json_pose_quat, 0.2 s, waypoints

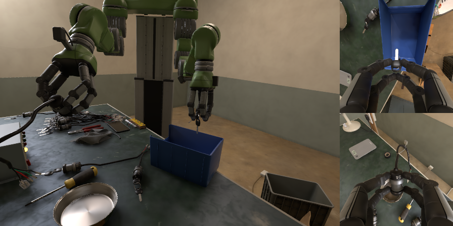R 838 -27 300, 66 5 -75, 9 -100 0, 23, tips 18 -19 146, 18 20 146, -18 22 145, -18 -21 146. L 606 290 219, 17 2 -99, -89 43 -15, 15, tips 18 15 145, 18 -16 146, -18 -5 145, -18 4 145. Camera 1193 239 416, -95 -9 -31, -10 99 5
{"right": {"position": [0.838, -0.027, 0.300], "rotation": [0.013, -0.933, -0.041, -0.356], "gripper": 0.023, "thumb": [0.018, -0.019, 0.146], "index": [0.018, 0.020, 0.146], "middle": [-0.018, 0.022, 0.145], "ring": [-0.018, -0.021, 0.146]}, "left": {"position": [0.606, 0.290, 0.219], "rotation": [0.078, -0.532, 0.843, -0.037], "gripper": 0.015, "thumb": [0.018, 0.015, 0.145], "index": [0.018, -0.016, 0.146], "middle": [-0.018, -0.005, 0.145], "ring": [-0.018, 0.004, 0.145]}}

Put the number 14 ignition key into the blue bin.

{"right": {"position": [0.837, -0.027, 0.267], "rotation": [0.013, -0.933, -0.041, -0.357], "gripper": 0.009, "thumb": [0.018, -0.008, 0.142], "index": [0.018, 0.003, 0.139], "middle": [-0.018, 0.006, 0.140], "ring": [-0.018, -0.005, 0.140]}, "left": {"position": [0.606, 0.290, 0.186], "rotation": [0.076, -0.531, 0.843, -0.042], "gripper": 0.001, "thumb": [0.018, -0.012, 0.131], "index": [0.018, 0.027, 0.117], "middle": [-0.018, 0.032, 0.116], "ring": [-0.018, -0.033, 0.115]}}
